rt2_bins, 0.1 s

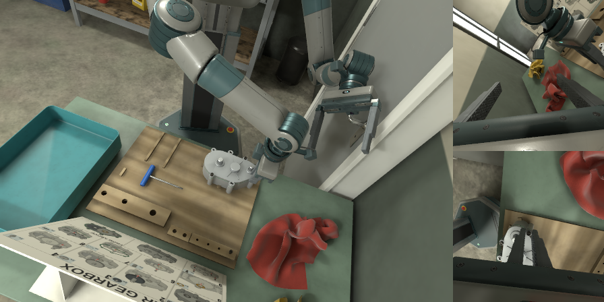R 628 125 76, -14 -3 -99, 94 -31 -12, 15. L 643 289 268, 88 -32 -36, -48 -55 -68, 128. Base. Camera 1041 -102 757, -58 17 -79, 4 98 18

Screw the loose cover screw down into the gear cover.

0 128 128 129 124 127 93 255 128 128 128 128 128 128 0 128 128 128
